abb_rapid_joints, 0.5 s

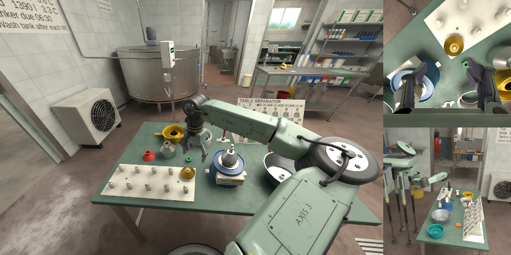R joints 58 106 -79 116 -71 93 -85, 645 17 148, 0 0 -100, 57 82 -1, 86. Torso joints 608. Base. Camera 243 6 588, 81 5 -58, 6 -100 0
MoveAbsJ [58.4,106.0,-78.9,116.1,-70.8,92.9,-85.4], vmax, fine, tool0;
g_MoveTo 86.4;
Set_torso [608.2];
Set_base [0.0,0.0,0.0];

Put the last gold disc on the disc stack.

MoveAbsJ [53.7,99.6,-91.0,120.4,-82.0,84.2,-79.0], vmax, fine, tool0;
Set_base [0.0,-0.2,0.0];
